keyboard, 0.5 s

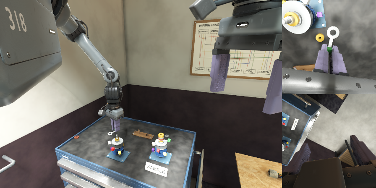R 171 88 244, 0 100 0, 31 0 -95, 94. L -148 439 704, 0 100 0, -74 0 67, 11. Base. Camera 542, -1 33 94, 100 3 0

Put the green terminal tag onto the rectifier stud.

L> d50 r43 s70 e35 x11
